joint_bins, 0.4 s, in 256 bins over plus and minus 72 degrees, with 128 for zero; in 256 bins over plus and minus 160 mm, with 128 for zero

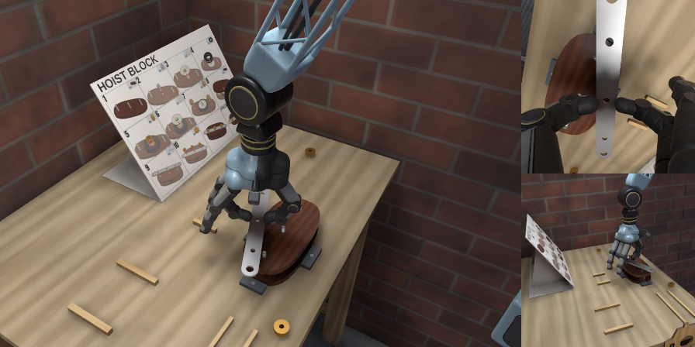R joints -32 37 -11 116 14 28 -29, 600 232 90, 1 0 -100, 76 65 1, 21, tips 0 -25 159, 30 96 176, 0 19 161, -30 95 175. Torso joints 621. Camera 160 645 688, 56 -54 -63, -68 -73 2

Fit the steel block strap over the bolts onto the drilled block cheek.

127 126 123 136 137 123 144 11 128 128 128 128 128 128 128 128 128 128 128 128 128
